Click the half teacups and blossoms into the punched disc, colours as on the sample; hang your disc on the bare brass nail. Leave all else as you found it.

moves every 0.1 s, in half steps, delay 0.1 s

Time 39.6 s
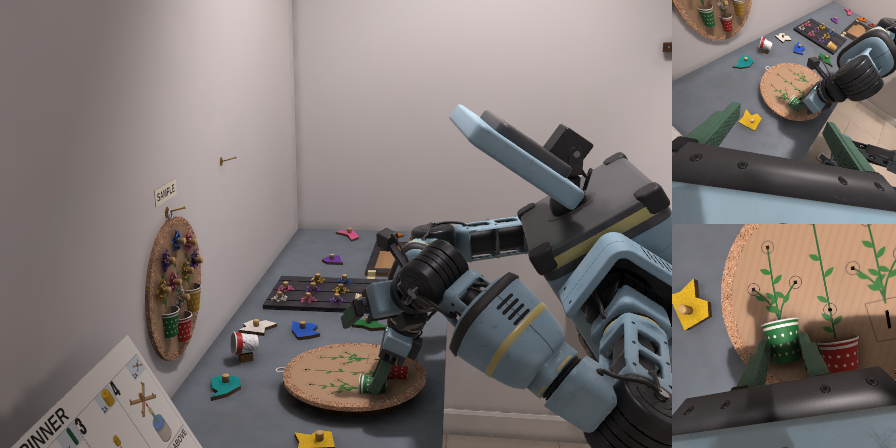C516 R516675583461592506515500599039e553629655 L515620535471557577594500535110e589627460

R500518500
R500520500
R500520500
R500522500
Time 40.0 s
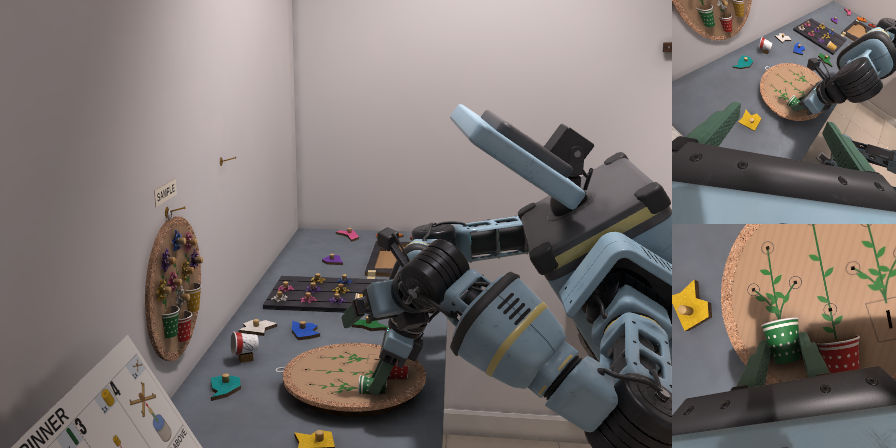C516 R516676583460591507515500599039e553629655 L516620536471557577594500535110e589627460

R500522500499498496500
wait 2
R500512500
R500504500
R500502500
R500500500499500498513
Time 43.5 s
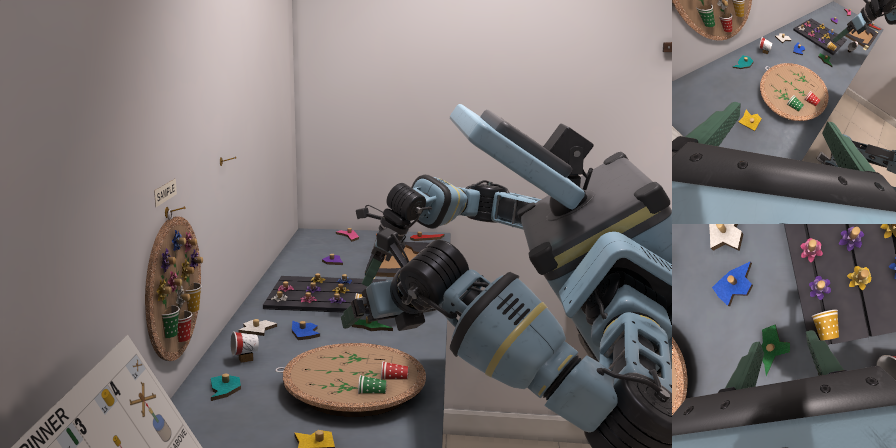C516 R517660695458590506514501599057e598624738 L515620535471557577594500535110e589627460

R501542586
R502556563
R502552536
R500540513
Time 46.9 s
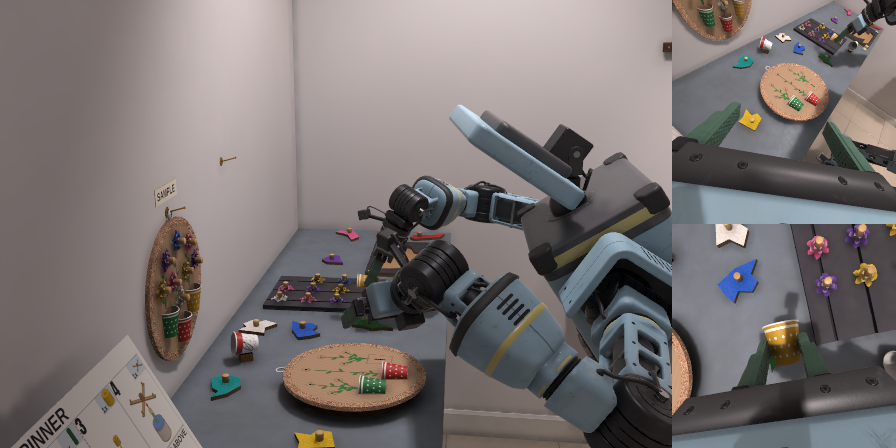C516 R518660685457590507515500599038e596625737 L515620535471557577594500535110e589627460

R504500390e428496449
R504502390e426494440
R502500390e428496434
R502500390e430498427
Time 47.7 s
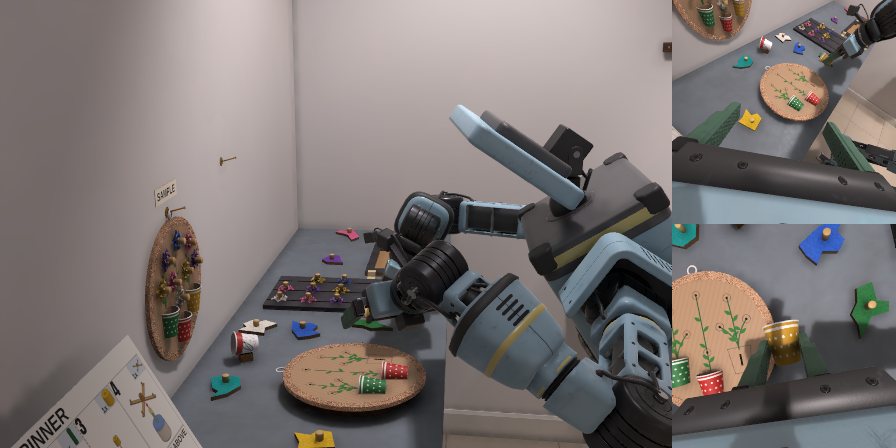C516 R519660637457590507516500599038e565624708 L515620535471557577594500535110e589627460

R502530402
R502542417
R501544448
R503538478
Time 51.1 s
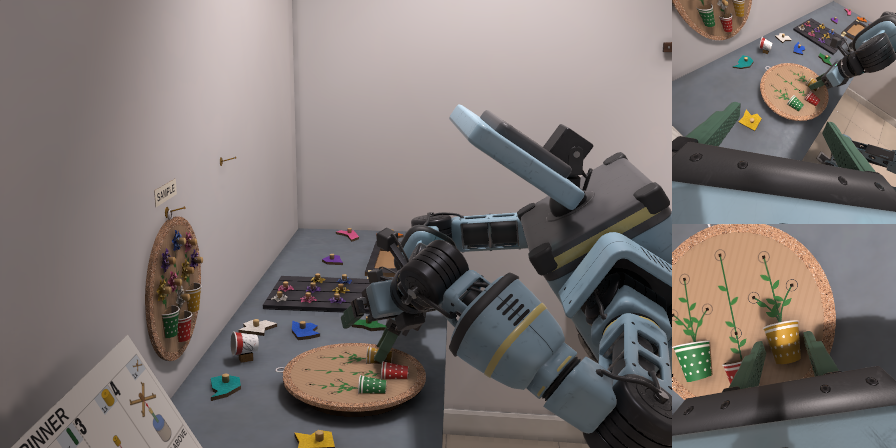C516 R520673616457590507516499599051e556632687 L515620535471557577594500535110e589627460

R489438549501502504500
R482448574502502507500
R479464590502504509493
R476482599502506509500
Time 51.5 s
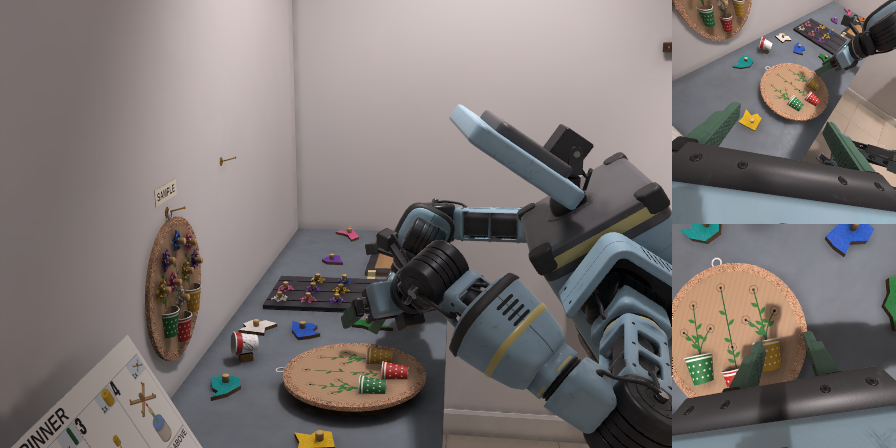C516 R518661628454588509517499598051e558626695 L515620535471557577594500535110e589627460

R476490601503506511493
R476496601505506512493e547494573
R476498601505506512493e550494569
R476498601504508514493e553500566
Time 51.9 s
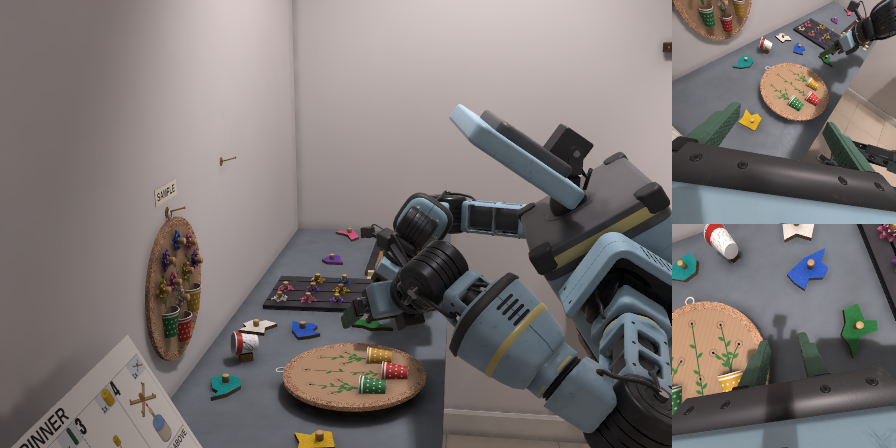C516 R512659650447584513522499598033e568625712 L515620535471557577594500535110e589627460

R478500602504508514493e555504560
R478498602504506514500e560504558
R477498604504506514500e560504551
R476498601502506513500e558506544
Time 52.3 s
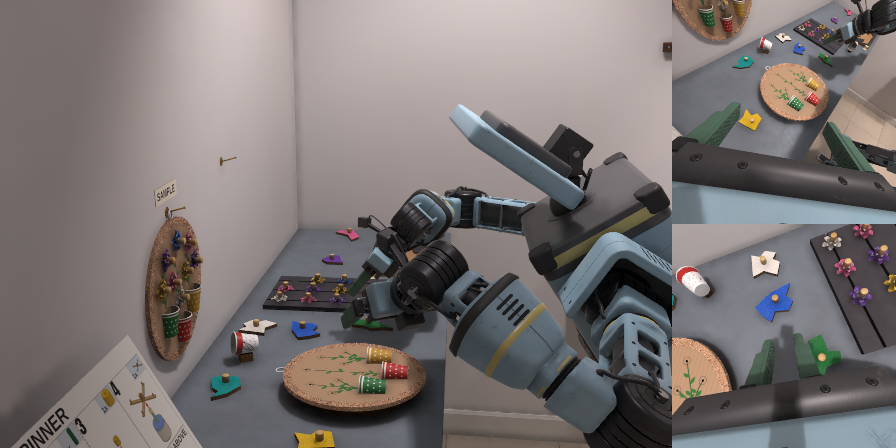C516 R507658673439577518527499596026e580625726 L515620535471557577594500535110e589627460

R476500599503506511500e555506539
R476500601504506514500e554502535
R478506602505506512500
R479514598503506511500
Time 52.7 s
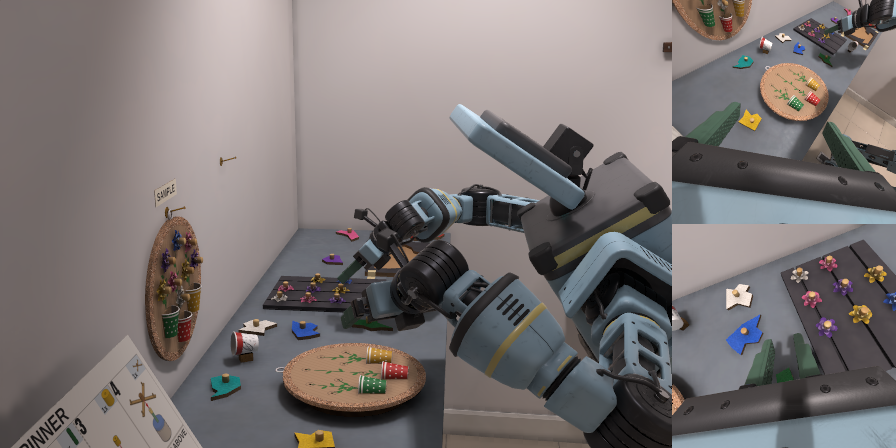C516 R502659695433571523531499595026e592626735 L515620535471557577594500535110e589627460

R481526592502506509500
R484546575502504507500
R488558553502502507500
R494554527
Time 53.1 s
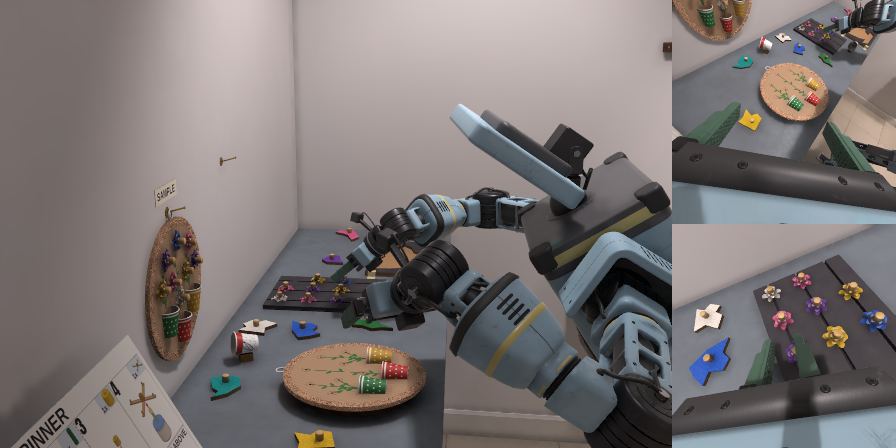C516 R498666713430566526535500594026e601629739 L515620535471557577594500535110e589627460

R500540508
R501522498
hold
hold
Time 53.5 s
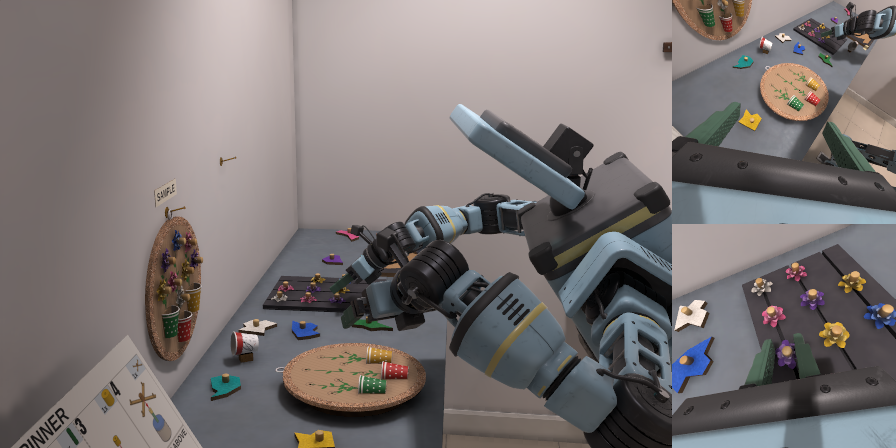C516 R498673715429565526535500594026e603632739 L515620535471557577594500535110e589627460

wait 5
R500506500500500500494e496496499
R499514502e496496499
R499516502
R500514500
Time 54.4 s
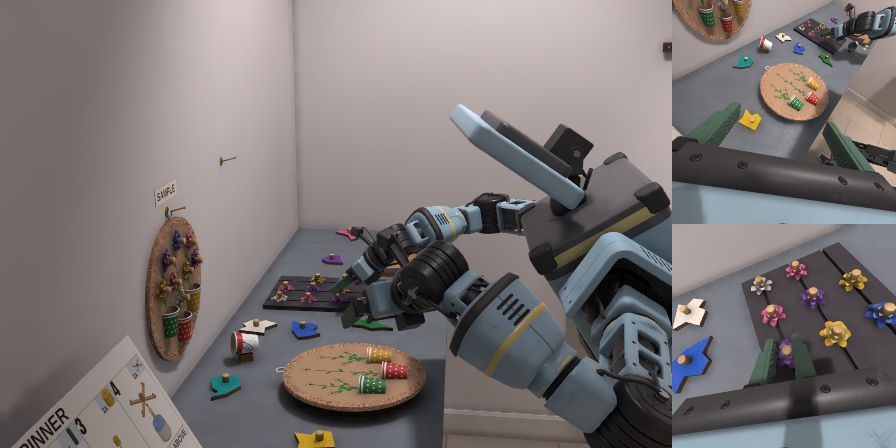C516 R497675715429565527535500594020e603632739 L515620535471557577594500535110e589627460

hold
hold
R500500500
R500500500500500500492
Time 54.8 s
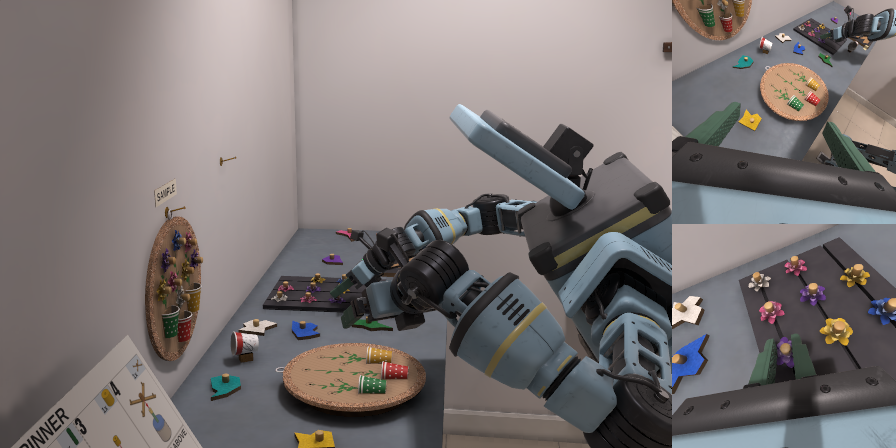C516 R497677715429565526535500594020e603633739 L515620535471557577594500535110e589627460

hold
hold
hold
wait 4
R500482500
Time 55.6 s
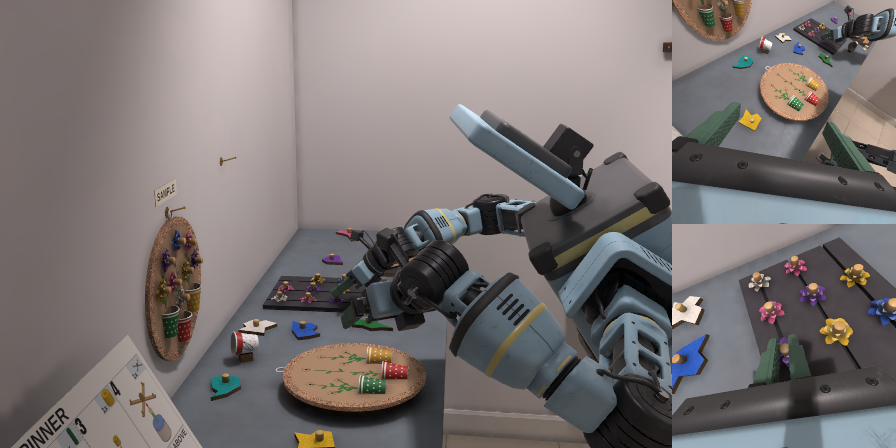C516 R497677715429565526535500594013e603633739 L515620535471557577594500535110e589627460

R499460498
R496436480500498500500
R494426457500494500500
R491440426501488498500
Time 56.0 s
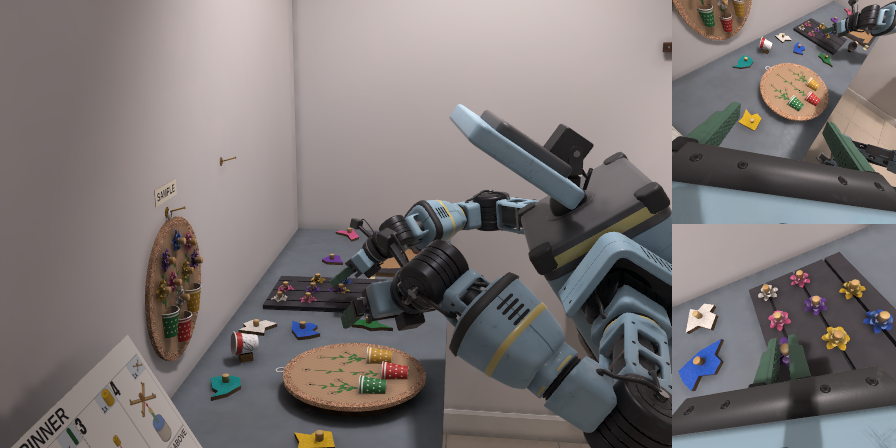C516 R497666712429565526534500594013e602630739 L515620535471557577594500535110e589627460

R489462405501484498500e454488478
R487480392500480500500e453494475
R486490387498480499500e448498470
R486498387498478499500e448500465
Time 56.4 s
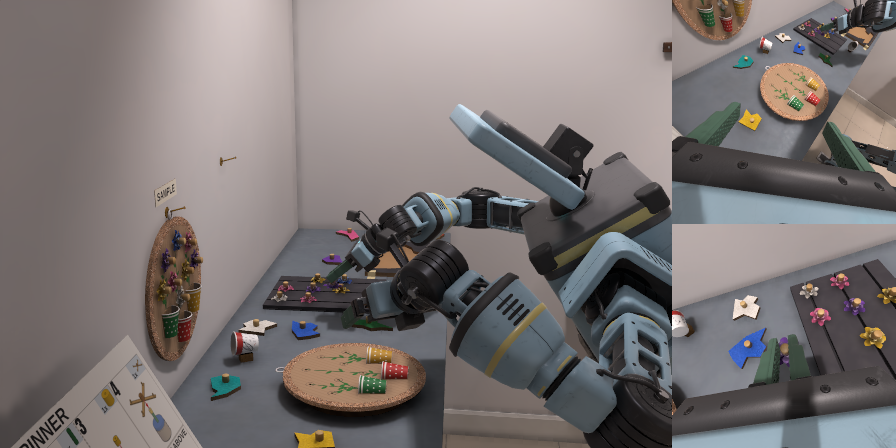C516 R495659691426566516521500598013e593628735 L515620535471557577594500535110e589627460

R486500387500476500500e447502461
R488500388499476502500e449504460
R488500388499476502500e449504455
R488498386500474500500e451502454
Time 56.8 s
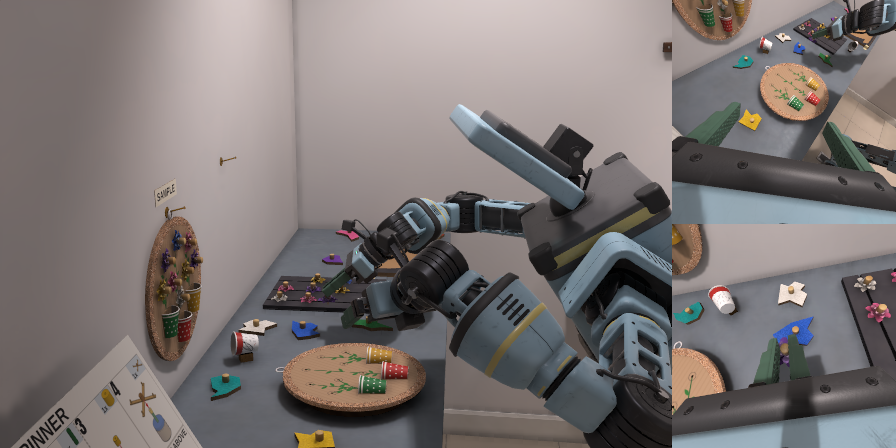C516 R492659667425566503504500600013e582628727 L515620535471557577594500535110e589627460

R488500388500474500500e452502450
R488500388500476500500e452500446
R488500388498476499500
R488500386498476499500
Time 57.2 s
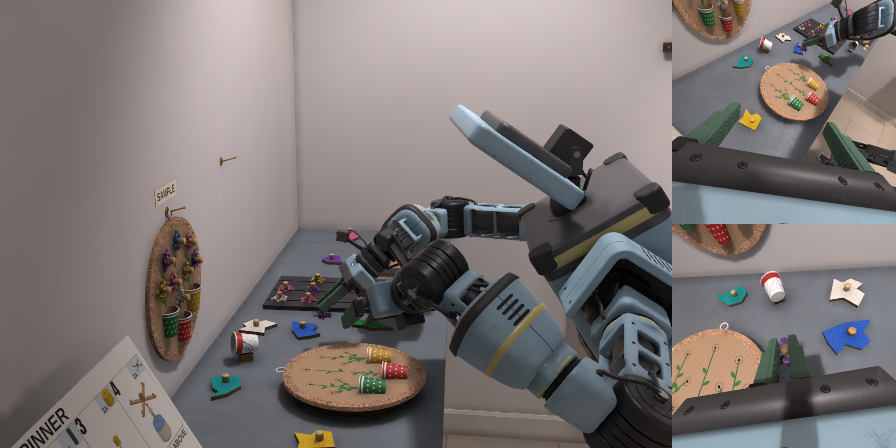C516 R489659642425566489485500599013e571628715 L515620535471557577594500535110e589627460

R489500390500476500500
R490500388500478500500e462498432
R490500388500480500500e465496429
R490504388500480500500e468498426
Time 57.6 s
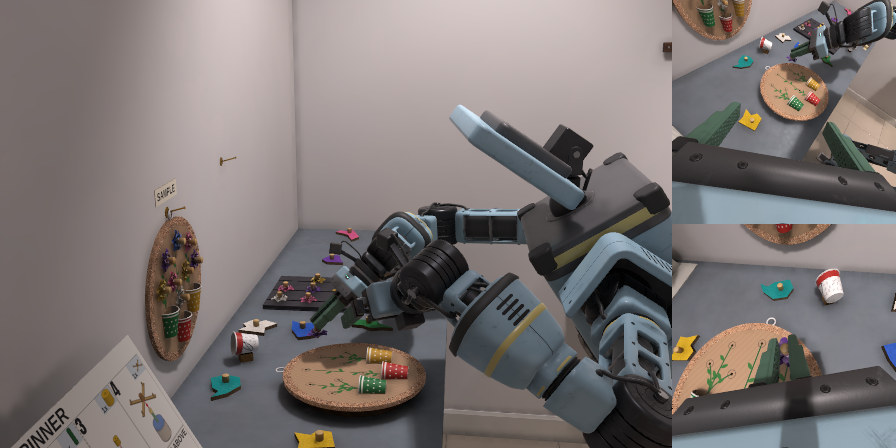C516 R486659617429566476468500595012e561629701 L515620535471557577594500535110e589627460

R489510390499482502500e472504420
R491516399499486502500
R493526412500490500500
R494532442
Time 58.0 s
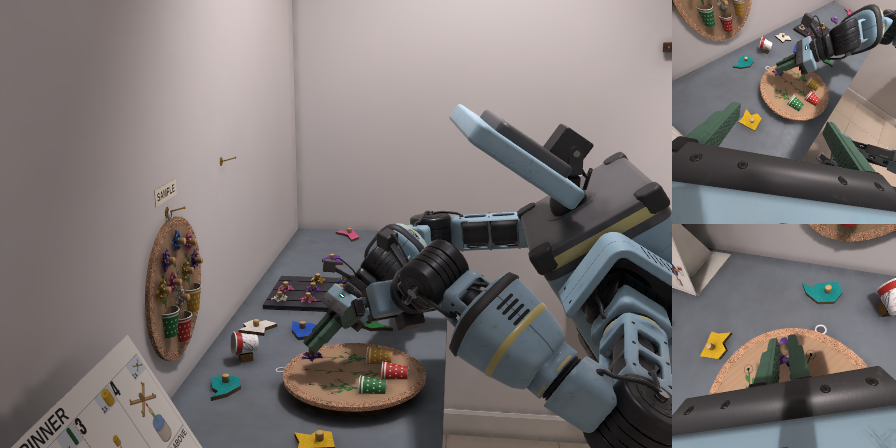C516 R484662594432566468457500590012e555630683 L515620535471557577594500535110e589627460

R497532470
R498518491
R501506498
hold
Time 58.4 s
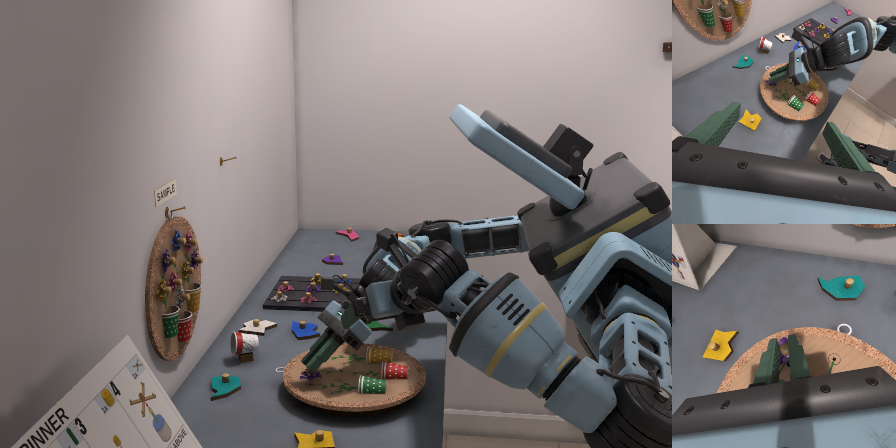C516 R484667588432566467456500590013e554633675 L515620535471557577594500535110e589627460

R500500500
hold
hold
R499500502
hold
R499500502
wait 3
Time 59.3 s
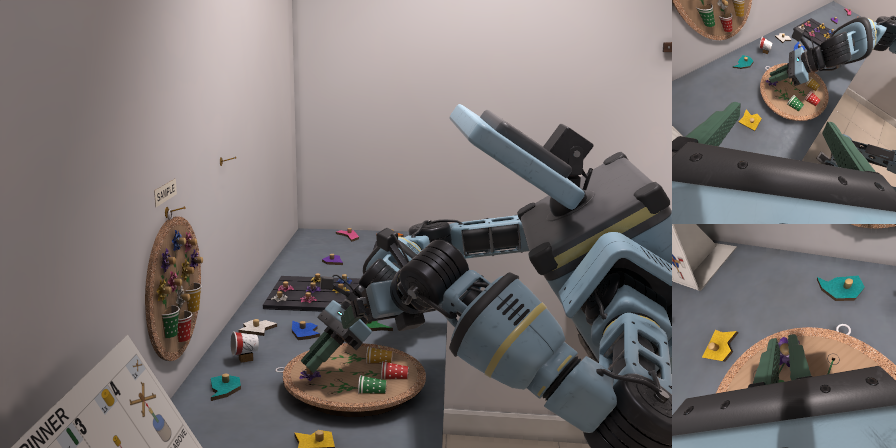C516 R483667588432566467456500590013e554633676 L515620535471557577594500535110e589627460

R500504500
R498512499
R498518499
R500516500
R500514500
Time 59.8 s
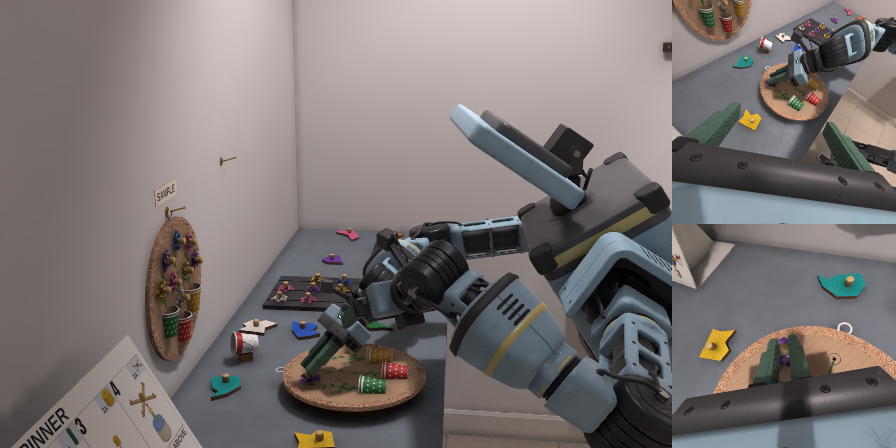C516 R483669588432566467456500590013e554634676 L515620535471557577594500535110e589627460

R500514500
R500514500
R500512500
R500514500
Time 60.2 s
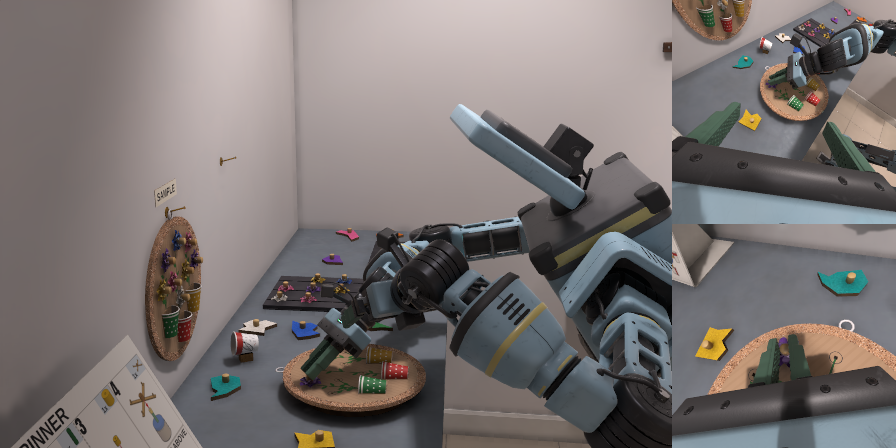C516 R483671588432565467456500590013e554636676 L516620535471557577594500535110e589627460

hold
R500516500
hold
hold
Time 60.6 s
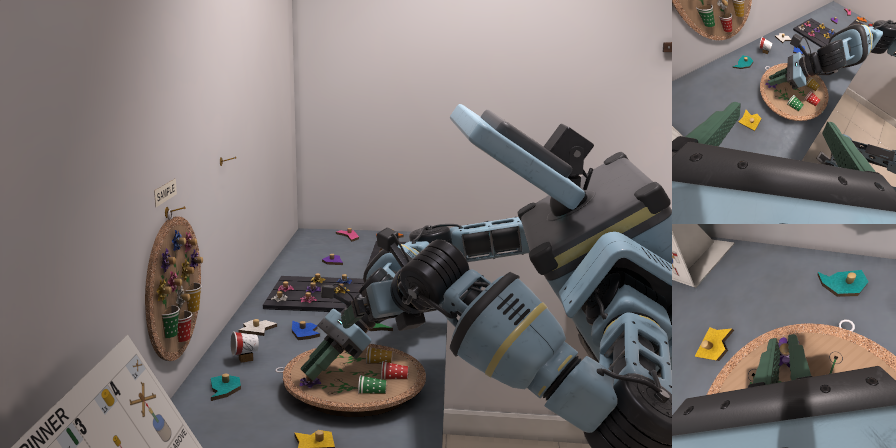C516 R483671588431565467456500590013e554636676 L516620536471557577594500535110e589627460

hold
R500508500
R500504500
R500502500
R500502500501498498511
hold
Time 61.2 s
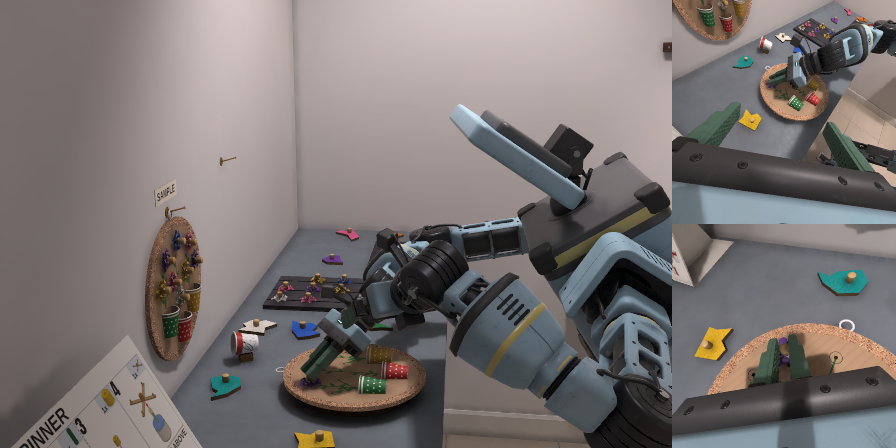C516 R483671588432565467456500590013e554636676 L515620535471557577594500535110e589627460

hold
hold
R500498500500500500497
R501484504
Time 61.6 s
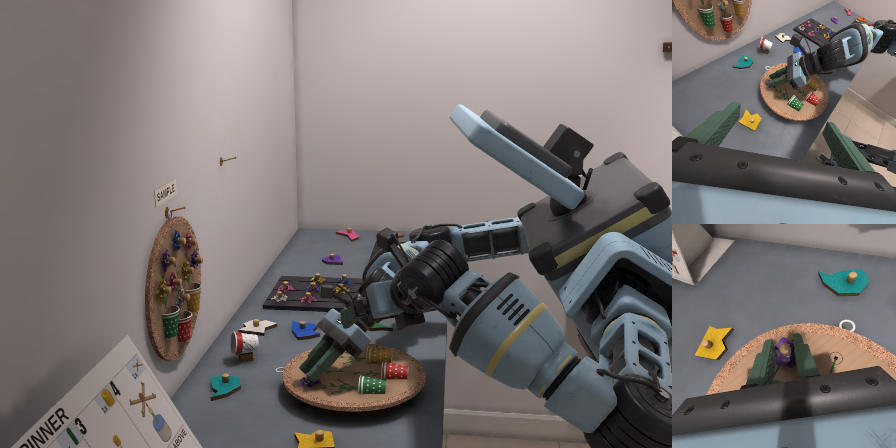C516 R483671588432566466455500589025e554636676 L515620535471557577594500535110e589627460

R502466513500502500500
R504452541498504499500
R507452567498506499500
R508462590500510500500
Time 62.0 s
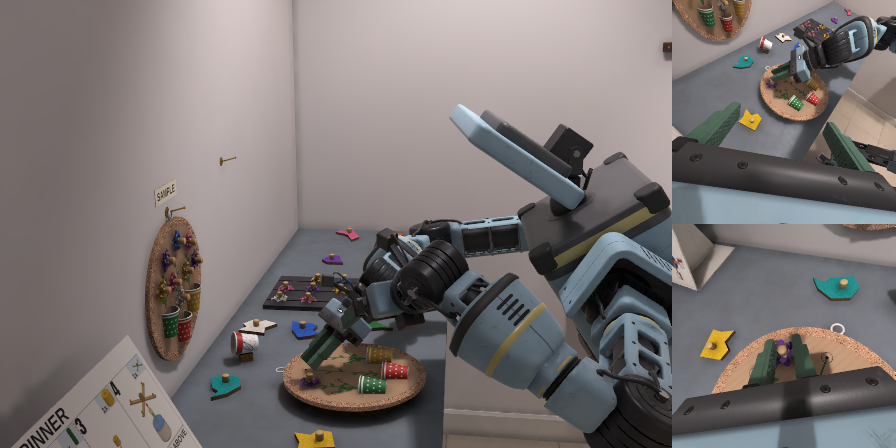C516 R484665592432566467457500590022e555633680 L515620535471557577594500535110e589627460

R509476601500514500505e523484578
R510490605500518500500e527488577
R510496605500520500500
R512500606500520500500
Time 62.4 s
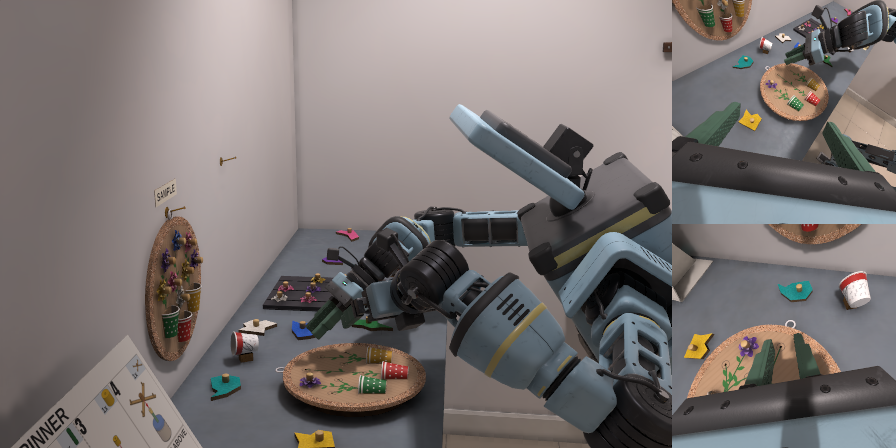C516 R486659614429565474466500594027e559630696 L515620535471557577594500535110e589627460

R511500608502520501500
R511500610502522501500e540496562
R510500607500524500500e541492558
R510502607500524500500e545496558
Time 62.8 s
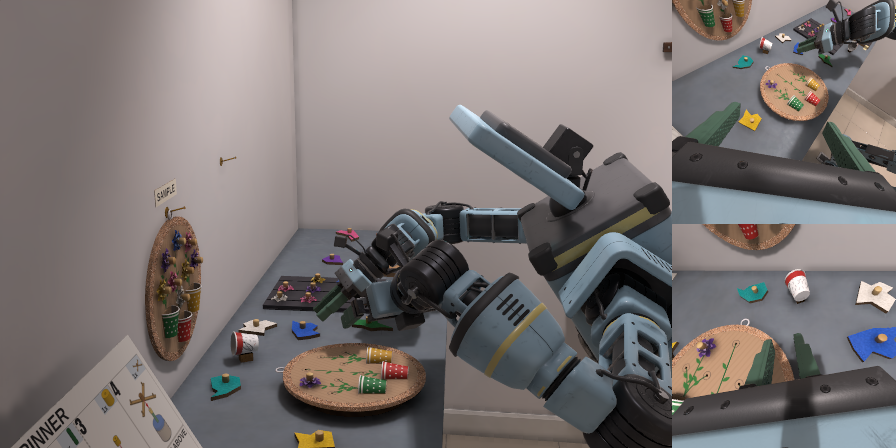C516 R489659637425565486481500598027e568630711 L515620535471557577594500535110e589627460

R511502608501524498500e547500554
R511500608501524498500e544498547
R513500608500524500500e550496548
R513500608502524501500e549496544
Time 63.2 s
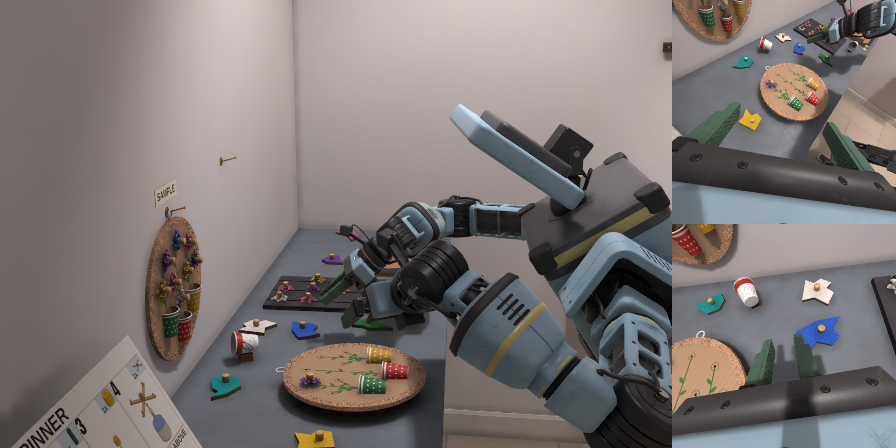C516 R491659661424565499499500600027e578630723 L515620535471557577594500535110e589627460

R513500608502524501500e549494540
R511502608500524500500
R512500606500524500500
R514500607500522500500
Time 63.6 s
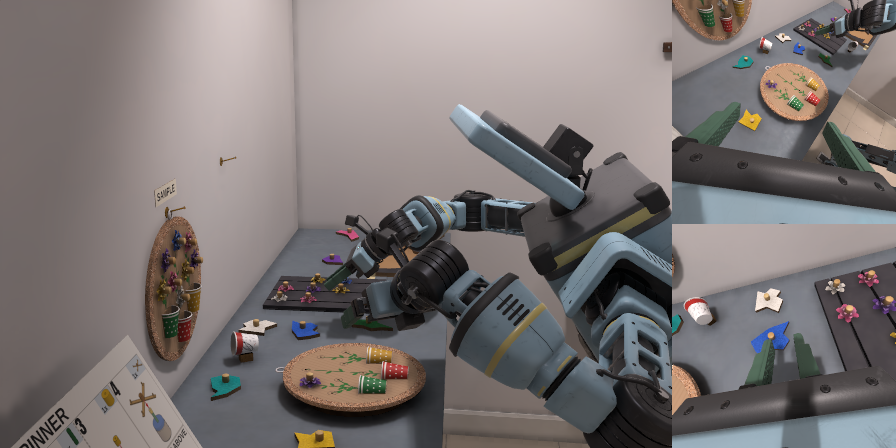C516 R494659685425565513517500598027e589629732 L515620535471557577594500535110e589627460

R513500608500522500500
R514502607500520500500e545492524
R512506606502520501500e542490521
R514512607502518501500e542496519
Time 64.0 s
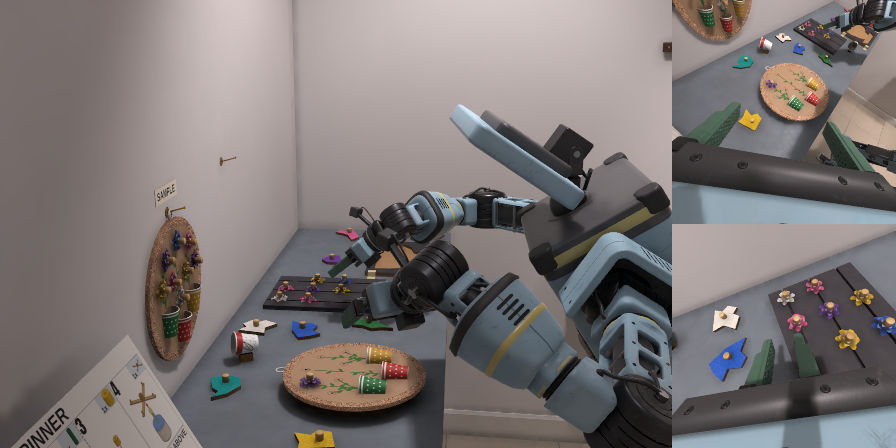C516 R497659708428565525533500594027e599628738 L515620535471557577594500535110e589627460

R514524600500516500500e539502516
R513542583500512500500
R508556563500508500500
R504552535
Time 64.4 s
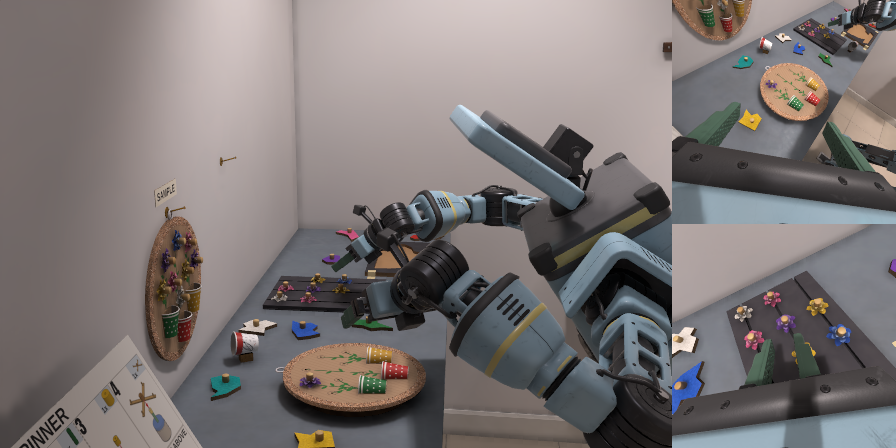C516 R500665730432565534544500590027e608628742 L515620535471557577594500535110e589627460

R502540513500502500500
R500522500
hold
hold
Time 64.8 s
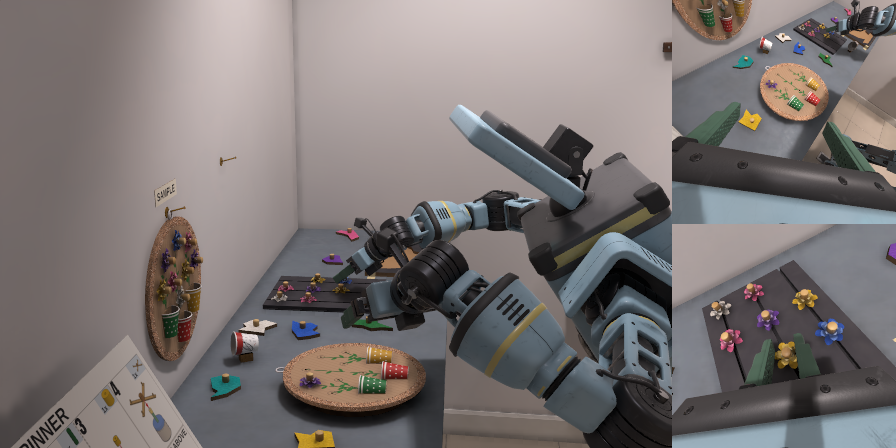C516 R500673734432565535546500589027e609631742 L515620535471557577594500535110e589627460

hold
hold
hold
R501500498
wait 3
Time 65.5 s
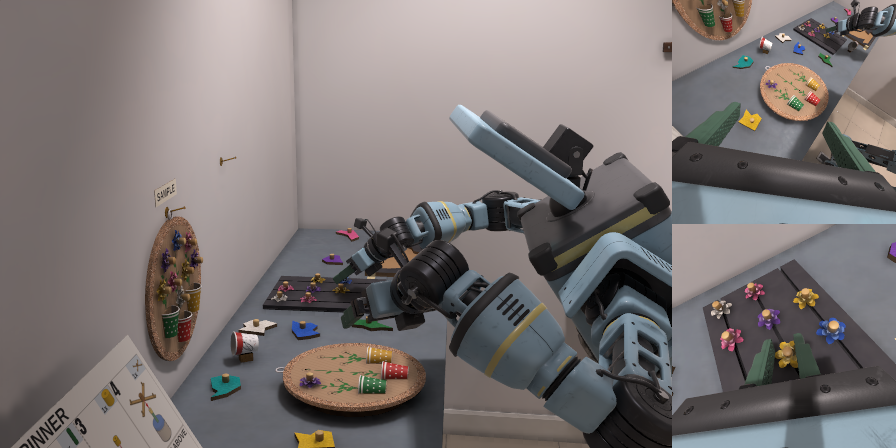C516 R500673734432565535546500589027e609631742 L515620535471557577594500535110e589627460

R500508500500500500494
R500514500
R500516500
R499514502
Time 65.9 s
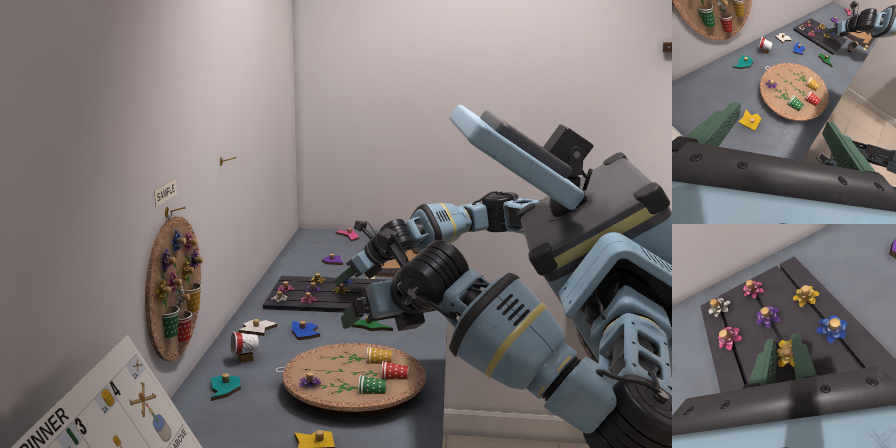C516 R500675734432565535546500589021e609632742 L515620535471557577594500535110e589627460

hold
hold
R500500500502500501492
hold
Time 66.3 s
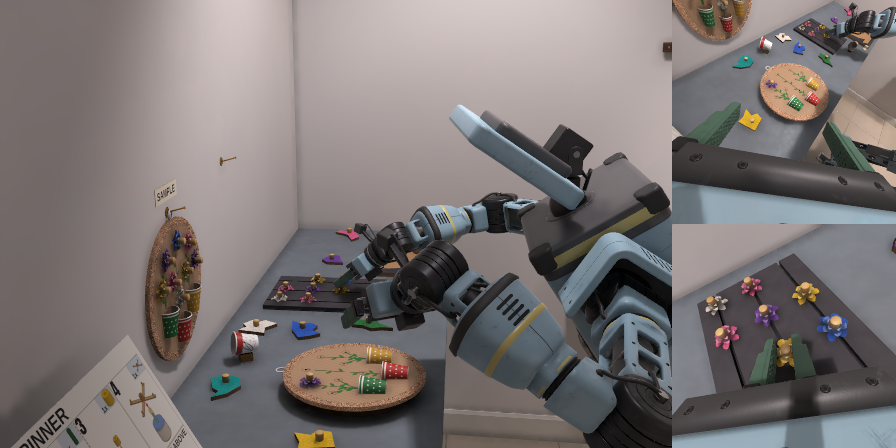C516 R500677734432565535546500589019e609632742 L515620535471557577594500535110e589627460

hold
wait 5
R500482500
R501458496
R499436477500498500500
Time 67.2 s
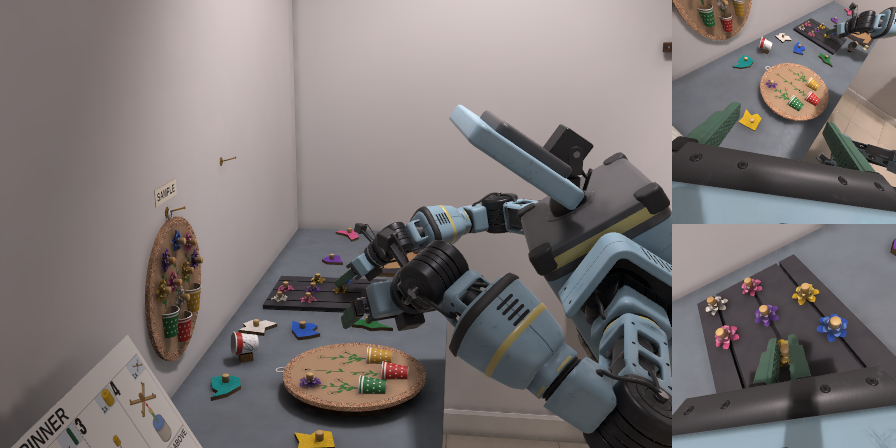C516 R500675734432564536546499589013e609632742 L515620535471557577594500535110e589627460

R497428453500492500500e488474498
R494440423500488500500e477480493
R494462402500484500500e468490488
R494482389498480499500e463498485
